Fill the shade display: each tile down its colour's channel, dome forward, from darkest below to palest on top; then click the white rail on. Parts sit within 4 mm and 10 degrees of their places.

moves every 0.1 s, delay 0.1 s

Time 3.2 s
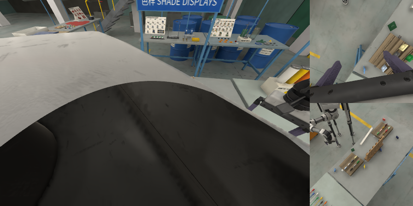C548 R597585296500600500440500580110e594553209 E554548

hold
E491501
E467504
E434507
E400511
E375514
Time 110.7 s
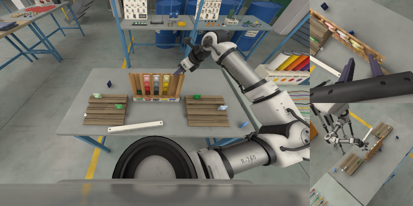C554 R533593366463588529562500578036e585567266 E500554

R553521493496476493500
R551525493496476492500
R550528494497477491500
R546535495498477491500
R540540496498477492500
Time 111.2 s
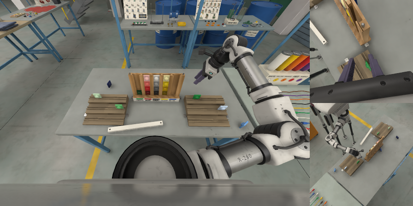C554 R558605363466593510528500596036e585571268 E500554

R530544497498480492500
R521545498499485493500
R512537499500491496500
R505524500
R501512500
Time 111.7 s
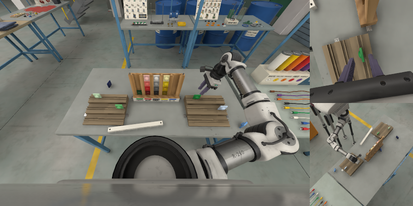C554 R570626361473596500500500600036e584578271 E500554

R500504500500500499500
hold
hold
R500507500
R500514500500501500500
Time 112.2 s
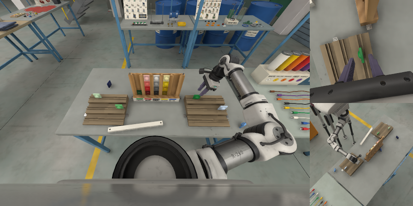C554 R570629361474597500500500600036e584579270 E500554

R500518500
R500516500500501500464
R500511500
R500505500
hold
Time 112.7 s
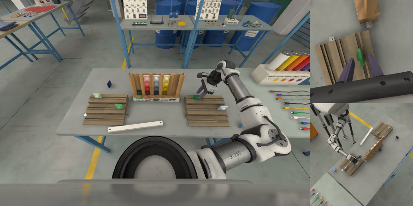C554 R570636361474597500502500600029e583583270 E500554

hold
R500500500
hold
hold
R500492500
R499483500
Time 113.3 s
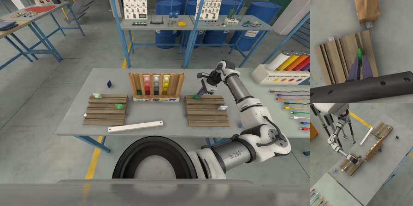C554 R570635361474597500502500600007e583583270 E500554

R497471500
R495461500
R489454501
R482451503
R474453504
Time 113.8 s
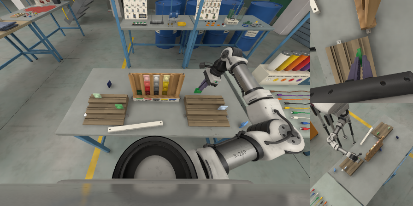C554 R566614362474597501502500600007e584572272 E500554

R468457504
R462462505
R458466506
R455470506
R453474507
